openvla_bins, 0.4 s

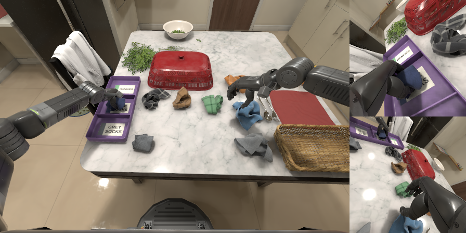R 253 -62 626, 0 60 80, -64 -62 46, 44, tips 15 18 124, 21 76 125, 4 77 125, -12 77 122, -27 79 109. L -306 -61 821, 1 60 80, -5 80 -60, 15, tips 15 -32 125, 21 -61 126, 4 -63 126, -13 -56 121, -27 -58 109. Base. Head 0 52. Camera 644, 0 -60 -80

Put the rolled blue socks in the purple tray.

128 128 128 128 128 128 116 128 128 128 128 128 128 128 128 128 128 128 128 128 128 128 128 128 128 128 128 128 57 129 133 129 128 124 128 128 126 128 128 121 128 128 120 128 128 128 128 128 128
